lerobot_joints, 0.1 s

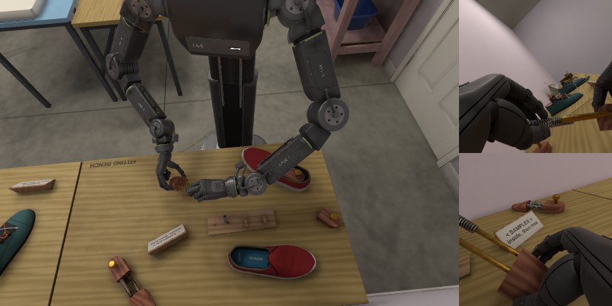R joints 0 39 -45 107 -24 -35 125, 445 -118 68, 37 65 -66, 87 -50 0, 49, tips 12 8 105, 20 69 106, 5 70 105, -9 36 47, -18 35 43. L joints 42 32 -74 78 -16 29 64, 507 -25 153, 19 -70 -69, -21 66 -72, 6, tips 13 -29 104, 21 -48 105, 6 -48 105, -8 -35 48, -18 -35 43. Torso joints 853. Base. Camera 772 163 918, -48 -11 -87, -17 99 -4
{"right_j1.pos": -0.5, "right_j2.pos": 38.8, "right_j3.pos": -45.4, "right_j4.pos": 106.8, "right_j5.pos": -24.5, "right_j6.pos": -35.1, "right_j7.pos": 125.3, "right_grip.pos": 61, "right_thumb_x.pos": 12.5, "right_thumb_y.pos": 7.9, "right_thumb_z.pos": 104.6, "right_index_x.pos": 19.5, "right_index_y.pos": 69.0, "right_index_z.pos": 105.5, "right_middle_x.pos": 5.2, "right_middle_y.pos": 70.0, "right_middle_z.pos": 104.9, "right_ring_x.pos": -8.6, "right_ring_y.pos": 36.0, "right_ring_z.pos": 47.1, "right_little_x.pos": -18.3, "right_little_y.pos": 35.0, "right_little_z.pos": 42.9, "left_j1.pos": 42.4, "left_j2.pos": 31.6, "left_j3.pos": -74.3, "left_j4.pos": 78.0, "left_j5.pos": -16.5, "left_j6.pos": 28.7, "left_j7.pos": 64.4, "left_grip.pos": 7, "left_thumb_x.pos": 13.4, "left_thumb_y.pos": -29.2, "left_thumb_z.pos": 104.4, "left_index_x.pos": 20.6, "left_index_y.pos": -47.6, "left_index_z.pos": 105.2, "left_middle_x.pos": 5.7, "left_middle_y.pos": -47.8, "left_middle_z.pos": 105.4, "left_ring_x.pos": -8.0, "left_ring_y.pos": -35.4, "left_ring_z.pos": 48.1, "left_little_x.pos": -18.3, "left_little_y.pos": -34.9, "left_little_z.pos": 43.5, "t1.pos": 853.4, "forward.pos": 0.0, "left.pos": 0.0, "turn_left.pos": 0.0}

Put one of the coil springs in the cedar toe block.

{"right_j1.pos": -0.5, "right_j2.pos": 38.8, "right_j3.pos": -45.4, "right_j4.pos": 106.9, "right_j5.pos": -24.5, "right_j6.pos": -35.1, "right_j7.pos": 125.3, "right_grip.pos": 42, "right_thumb_x.pos": 14.7, "right_thumb_y.pos": 31.0, "right_thumb_z.pos": 101.3, "right_index_x.pos": 18.7, "right_index_y.pos": 56.9, "right_index_z.pos": 103.7, "right_middle_x.pos": 5.4, "right_middle_y.pos": 59.8, "right_middle_z.pos": 103.1, "right_ring_x.pos": -8.9, "right_ring_y.pos": 35.4, "right_ring_z.pos": 46.9, "right_little_x.pos": -18.0, "right_little_y.pos": 35.0, "right_little_z.pos": 42.8, "left_j1.pos": 40.2, "left_j2.pos": 28.8, "left_j3.pos": -74.1, "left_j4.pos": 77.0, "left_j5.pos": -16.9, "left_j6.pos": 27.2, "left_j7.pos": 62.2, "left_grip.pos": 0, "left_thumb_x.pos": 14.7, "left_thumb_y.pos": -37.6, "left_thumb_z.pos": 101.8, "left_index_x.pos": 19.6, "left_index_y.pos": -43.4, "left_index_z.pos": 103.7, "left_middle_x.pos": 5.3, "left_middle_y.pos": -44.2, "left_middle_z.pos": 103.7, "left_ring_x.pos": -8.1, "left_ring_y.pos": -34.6, "left_ring_z.pos": 48.8, "left_little_x.pos": -18.1, "left_little_y.pos": -34.9, "left_little_z.pos": 43.4, "t1.pos": 853.4, "forward.pos": 0.0, "left.pos": 0.0, "turn_left.pos": 0.0}
